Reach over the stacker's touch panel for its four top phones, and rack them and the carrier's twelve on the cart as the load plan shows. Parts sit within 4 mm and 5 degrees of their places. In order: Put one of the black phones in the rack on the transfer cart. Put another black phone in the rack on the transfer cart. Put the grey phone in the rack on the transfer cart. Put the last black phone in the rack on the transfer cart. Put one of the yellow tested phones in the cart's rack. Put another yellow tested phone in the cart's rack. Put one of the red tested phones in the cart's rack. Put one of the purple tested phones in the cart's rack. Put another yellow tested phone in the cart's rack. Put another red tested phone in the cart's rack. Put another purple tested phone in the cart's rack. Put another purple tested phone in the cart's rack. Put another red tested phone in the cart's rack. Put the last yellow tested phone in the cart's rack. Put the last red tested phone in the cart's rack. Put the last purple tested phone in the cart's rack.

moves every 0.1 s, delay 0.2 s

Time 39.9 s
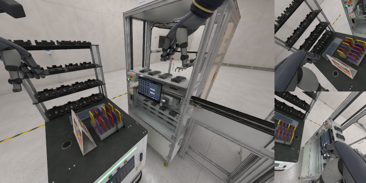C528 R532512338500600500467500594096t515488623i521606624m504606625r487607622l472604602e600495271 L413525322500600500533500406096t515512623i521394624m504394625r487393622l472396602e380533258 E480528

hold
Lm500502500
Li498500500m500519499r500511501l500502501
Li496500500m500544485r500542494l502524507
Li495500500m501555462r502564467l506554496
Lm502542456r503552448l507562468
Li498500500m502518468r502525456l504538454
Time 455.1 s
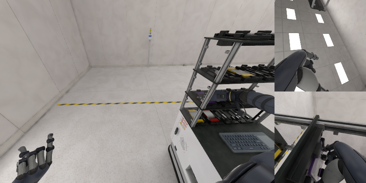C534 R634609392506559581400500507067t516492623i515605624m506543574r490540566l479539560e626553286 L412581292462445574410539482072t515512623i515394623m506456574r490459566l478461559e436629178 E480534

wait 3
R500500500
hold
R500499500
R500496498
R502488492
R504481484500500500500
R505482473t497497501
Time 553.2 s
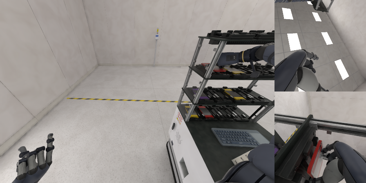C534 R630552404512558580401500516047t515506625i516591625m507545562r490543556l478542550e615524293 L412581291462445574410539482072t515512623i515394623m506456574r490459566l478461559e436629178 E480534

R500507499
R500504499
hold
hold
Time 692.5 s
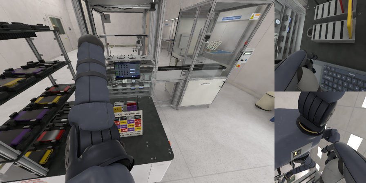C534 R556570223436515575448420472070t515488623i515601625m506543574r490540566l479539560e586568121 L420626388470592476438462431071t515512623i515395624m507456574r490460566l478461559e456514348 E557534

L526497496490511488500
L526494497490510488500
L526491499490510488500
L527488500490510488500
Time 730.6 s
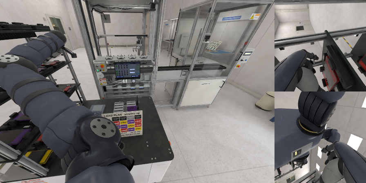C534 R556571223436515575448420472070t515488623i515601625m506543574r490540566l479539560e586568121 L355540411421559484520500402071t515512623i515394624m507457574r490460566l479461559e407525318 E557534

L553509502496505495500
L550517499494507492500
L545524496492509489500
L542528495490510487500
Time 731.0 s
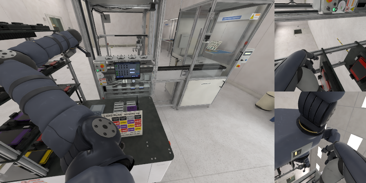C534 R556571223436515575448420472070t515488623i515601625m506543574r490540566l479539560e586568121 L379542412423562486515496401071t515512623i515394624m507457574r490460566l479461559e408522317 E557534

L540529495490511487500
L540528495490511487500
L539527494490511487500
L539527494490511487500
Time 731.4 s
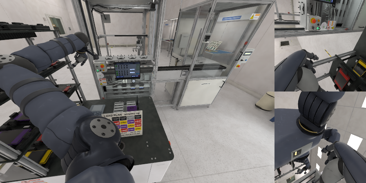C534 R556570223436515575448420472070t515488623i515601625m506543574r490540566l479539560e586568121 L397554410433573487498481402071t515512623i515394624m507457574r490460566l479461559e407525317 E557534

L538526494490511487500
L538525494490511487500
L537525494490510487500
L537525495490510487500
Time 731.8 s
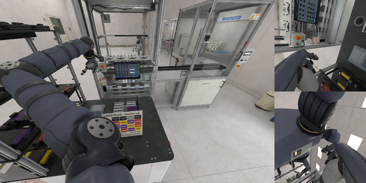C534 R556570223436515575448420472070t515488623i515601625m506543574r490540566l479539560e586568121 L414566407445582486477469408071t515512623i515394624m507457574r490460566l479461559e406530319 E557534

L536523495490511487500
L536522494490511487500
L535521493490511487500
L535521493490511488500
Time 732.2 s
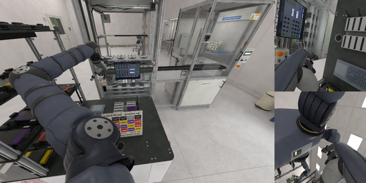C534 R556570223436515575448420472070t515488623i515601625m506543574r490540566l479539560e586568121 L430576405458589481457462418071t515512623i515394624m507457574r490460566l479461559e407536324 E557534

L534520494490510488500
L534520494490510487500
L534519494490511487500
L533518493490511488500
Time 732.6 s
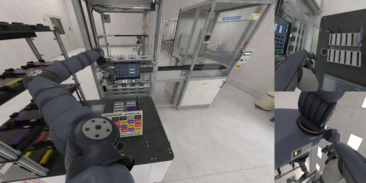C534 R556570223436515575448420472070t515488623i515601625m506543574r490540566l479539560e586568121 L446585402471592473438460432071t515512623i515394624m507457574r490460566l479461559e409541329 E557534

L533517493490511488500
L532517493490511487500
L532516493490511487500
L531515493491510488500
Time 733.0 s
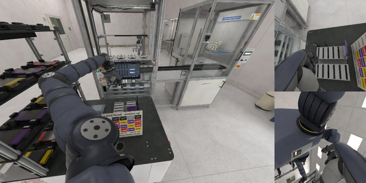C534 R556570223436515575448420472070t515488623i515601625m506543574r490540566l479539560e586568121 L461593398482591463421465450071t515512623i515394624m507457574r490460566l479461559e413546335 E557534

L531514492491510488500
L530513492490511488500
L530512492490511488500
L529514492490511488500
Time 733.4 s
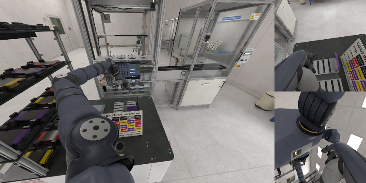C534 R556570223436515575448420472070t515488623i515601625m506543574r490540566l479539560e586568121 L475599394492588452409474468071t515512623i515394624m507457574r490460566l479461559e419550341 E557534

L527520492491510488500
L521529492493508491500
L512537494496505495500
L505540497
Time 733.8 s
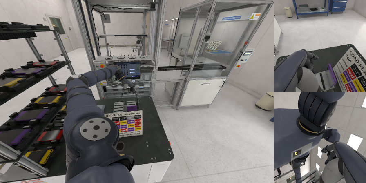C534 R556571223436515575448420472070t515488623i515601625m506543574r490540566l479539560e586568121 L487606391498581441402488486071t515512623i515394624m507457574r490460566l479461559e428554348 E557534

L502537498
L500527498
L500513499
L499503500500500500500
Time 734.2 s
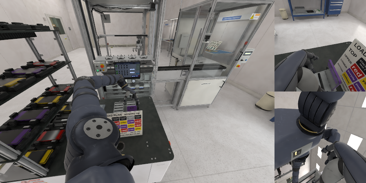C534 R556570223436515575448420472070t515488623i515601625m506543574r490540566l479539560e586568121 L489622389498579439401490489071t515512623i515394624m507457574r490460566l479461559e433558351 E557534

L500499500
hold
hold
hold
hold
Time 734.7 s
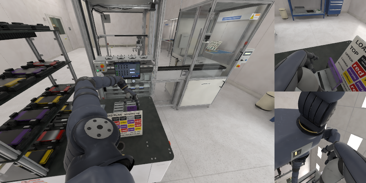C534 R556570223436515575448420472070t515488623i515601625m506543574r490540566l479539560e586568121 L489624389498579439401490489071t515512623i515394624m507457574r490460566l479461559e434558352 E557534

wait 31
L500510494
L500519487
L500523484
L499521485
L498519486
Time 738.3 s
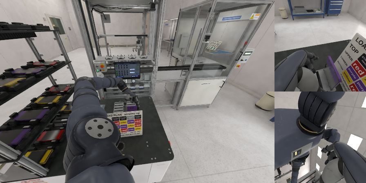C534 R556571223436515575448420472070t515488623i515601625m506543574r490540566l479539560e586568121 L489628386498579439401490489071t515512623i515394624m507457574r490460566l479461559e433558351 E557534

L498515488
L499509492
hold
hold
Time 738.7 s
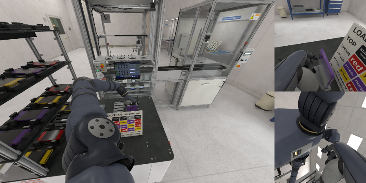C534 R556570223436515575448420472070t515488623i515601625m506543574r490540566l479539560e586568121 L488636380498579439401490489071t515512623i515394624m507457574r490460566l479461559e432558351 E557534

L499500500
Lt500498501i500504501
Lt500485502i500514502
Lt500482502i500516502
Li500513500
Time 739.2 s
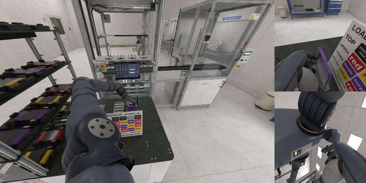C534 R556570223436515575448420472070t515488623i515601625m506543574r490540566l479539560e586568121 L488637380499579439401490489071t515512623i515395624m507457574r490460566l479461559e432558351 E557534

Lt500490500i500498500
Lt500498500i500498500
Lt501492500i501511501m500500499r500500499l500500499
Lt501483499i501523500m500500497r500500497l500500497
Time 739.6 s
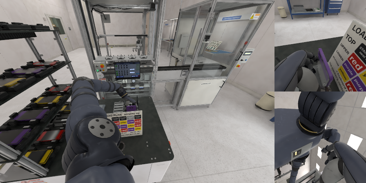C534 R556571223436515575448420472070t515488623i515601625m506543574r490540566l479539560e586568121 L488637380498579439401490489048t515495625i515407625m507457574r490460566l479461559e432558350 E557534

Lt502476498i502528499
Lt501476498m500500497r500500497
Lt502475497m500500497r500500497l501499498
Lm500500497l501499498
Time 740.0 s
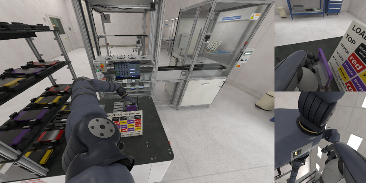C534 R556571223436515575448420472070t515488623i515601625m506543574r490540566l479539560e586568121 L488637380499579439401490489045t515493625i515408625m507457571r490460563l479460557e432558350 E557534

Lm500500497r500500497l501499498
Lm500500497r500500497l500500498
L500490500
L500475500m500500497r500499497l500500498
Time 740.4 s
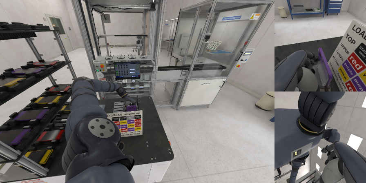C534 R556570223436515575448420472070t515488623i515601625m506543574r490540566l479539560e586568121 L488637380499579439401490489045t515493625i515408625m507457568r490460561l479459555e432558350 E557534

L500462500
L500456499
L500455499m500499499r499499499l500499499
L501455500
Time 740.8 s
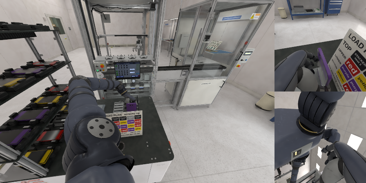C534 R556570223436515575448420472070t515488623i515601625m506543574r490540566l479539560e586568121 L488628380499579439401490489045t515493625i515408626m507457564r491459557l479459552e429555348 E557534

L499456501500499501500
L496455501501498503500i501526499m500499499r500498499
L489465501503495507500e486495488
L483482502506492511500
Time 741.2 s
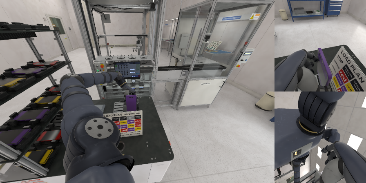C534 R556570223436515575448420472070t515488623i515601625m506543574r490540566l479539560e586568121 L488609380498580440401489489045t515493624i515408626m507456563r490458556l478458551e423551345 E557534

L479499503507491513500
L477510504507490514500
L477515504507490515500
L477516504507490515500
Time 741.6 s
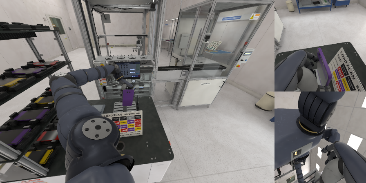C534 R556570223436515575448420472070t515488623i515601625m506543574r490540566l479539560e586568121 L481601381492584446405477477046t515493624i515408625m507455563r490457556l478458551e418548340 E557534

L477515503508489514500
L476515503508489514500
L476515503508489514500
L476515503508489514500
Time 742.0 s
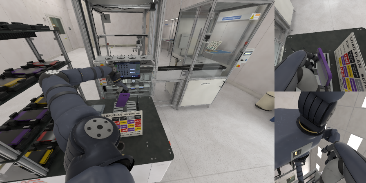C534 R556570223436515575448420472070t515488623i515601625m506543574r490540566l479539560e586568121 L471608383482586453417461460046t515493625i515408625m507455563r490457556l478458551e414543335 E557534

L476515503508489514500
L476515504508489514500
L476515503508489514500
L475515503508489514500
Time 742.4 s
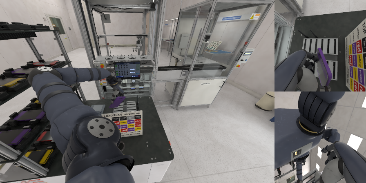C534 R556570223436515575448420472070t515488623i515601625m506543574r490540566l479539560e586568121 L460615385471586459435451442046t515493625i515408625m507455563r490457556l478458551e412538331 E557534

L474516502508489514500
L474516502508489514500
L474515502509489513500
L473515503509488513500
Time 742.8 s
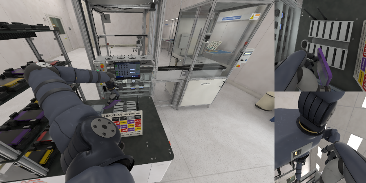C534 R556570223436515575448420472070t515488623i515601625m506543574r490540566l479539560e586568121 L449621386460584463457447427046t516493625i515408625m507455563r490457556l478458551e412534330 E557534

L472516502509488513500
L472516501509489513500
L471515501510489513500
L470515500510489513500t500475498
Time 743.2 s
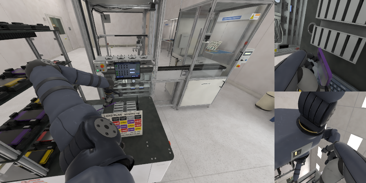C534 R556570223436515575448420472070t515488623i515601625m506543574r490540566l479539560e586568121 L437628388451580465481451415046t516493625i515408625m507455563r490457556l478458551e414532332 E557534

L469515499510489513500
L467515499511489513500
L465515498511490513500e503510507
L463515496512491512500
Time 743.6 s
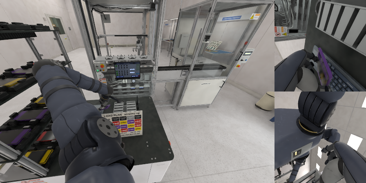C534 R556570223436515575448420472070t515488623i515601625m506543574r490540566l479539560e586568121 L423635388442574468504462407046t516493625i515408625m507455563r490457556l478458551e417533335 E557534

L460514493513493512500
L456512489513495513500
L453509485512499513500
L451505482510504511500
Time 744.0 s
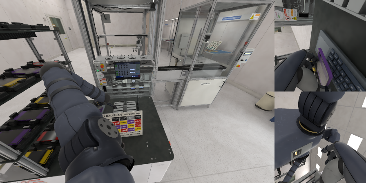C534 R556571223436515575448420472070t515488623i515601625m506543574r490540566l479539560e586568121 L407641386433568472522482404046t516493625i515408625m507455563r490457556l478458551e419537338 E557534

L450503483507505507500
L450502488
L450502493501500501500t499475497
L451502494
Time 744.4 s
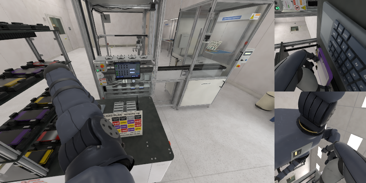C534 R556571223436515575448420472070t515488623i515601625m506543574r490540566l479539560e586568121 L386644380422561483520499402046t516493625i515408625m507455563r490457556l478458551e420538339 E557534

L454502495
L458501495
L462500495
L467499496
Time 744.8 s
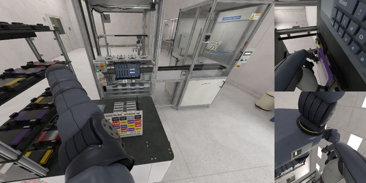C534 R556571223436515575448420472070t515488623i515601625m506543574r490540566l479539560e586568121 L365646378422560484520500402046t515493625i515408625m507455563r490457556l478458551e420539340 E557534

L478499498
L491499499
hold
hold
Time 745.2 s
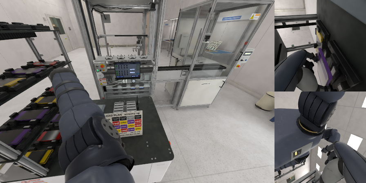C534 R556571223436515575448420472070t515488623i515601625m506543574r490540566l479539560e586568121 L351646376422560484520500402046t514493625i515408625m507455563r490457556l478458551e421543342 E557534

hold
L499500500
L493504499500500501500
L488507498e509518511
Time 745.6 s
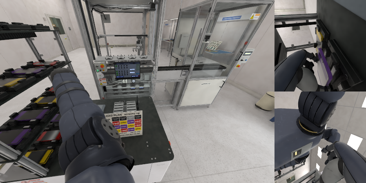C534 R556571223436515575448420472070t515488623i515601625m506543574r490540566l479539560e586568121 L350646376422560484520500402046t514493625i515408625m507455563r490457556l478458551e421543342 E557534

L489508499501501501500
L493507499
L497508500
L499509499t502475497
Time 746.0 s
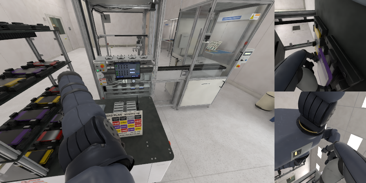C534 R556570223436515575448420472070t515488623i515601625m506543574r490540566l479539560e586568121 L346648376421559484520501402046t514493625i515408625m507455563r490457556l478458551e424549345 E557534

L500509499
L500507500
L500504500
hold
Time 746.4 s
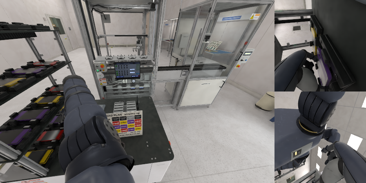C534 R556570223436515575448420472070t515488623i515601625m506543574r490540566l479539560e586568121 L345652376421559485520501402046t515493625i515408625m507455563r490457556l478458551e425554346 E557534

hold
hold
hold
Lt500487500i501513501
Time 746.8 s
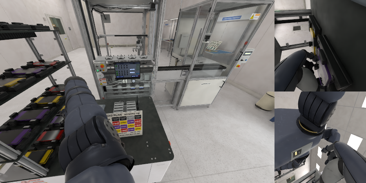C534 R556571223436515575448420472070t515488623i515601625m506543574r490540566l479539560e586568121 L345653376421559485520501402046t515493625i515408625m507455563r490457556l478458551e426555347 E557534

Lt501500500i500500501
Lt500502500i500499500
Lt500503500i500498500
Lt500503500i500497500
Lt500510500i500493500m500501503r500501502l500501502
Lt500516498i500490498m500501507r500504503l500502504
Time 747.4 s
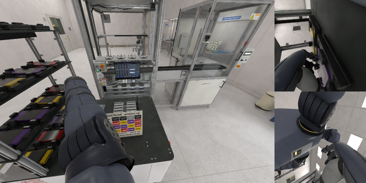C534 R556571223436515575448420472070t515488623i515601625m506543574r490540566l479539560e586568121 L345653376421559485520501402050t515495625i515405626m507455563r490457556l478458551e426555347 E557534

Li500492498m500502507r500501505l500501503
Lm500501507r500501503l501501505
Lm500500505r500499505
Ll501501504
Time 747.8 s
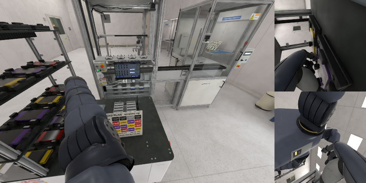C534 R556571223436515575448420472070t515488623i515601625m506543574r490540566l479539560e586568121 L345653376421559485520501402069t515510623i515395624m507457569r490459560l478460555e426555347 E557534

Lr500499503l500500502
Lm500500501r500500502
Ll500500501
hold
Lt501501500r500501501
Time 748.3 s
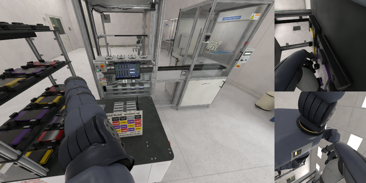C534 R556571223436515575448420472070t515488623i515601625m506543574r490540566l479539560e586568121 L345653376421559485520501402071t515512623i515394624m507457574r490459565l479461559e426555347 E557534

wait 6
Lt501499499
hold
hold
Lt500501501
Lt500500501
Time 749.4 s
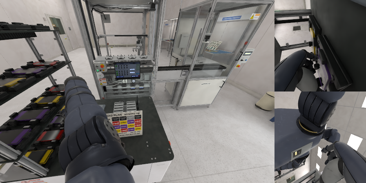C534 R556571223436515575448420472070t515488623i515601625m506543574r490540566l479539560e586568121 L345653376421559485520501402071t516511622i515394624m507457574r490460566l479461560e426555347 E557534

hold
Lt500499500
hold
Lt500501500
hold
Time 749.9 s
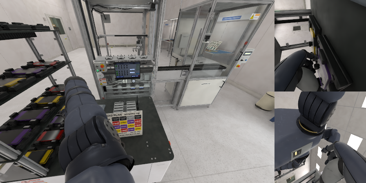C534 R556571223436515575448420472070t515488623i515601625m506543574r490540566l479539560e586568121 L345653376421559485520501402071t515511623i515394624m507457574r490460566l479461560e426555347 E557534

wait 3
Lt501499500
hold
Lt501499500
Lt501499500
hold
hold
Lt500498500
hold
hold
Lt500502500
Lt500504500
hold
Lt500502500
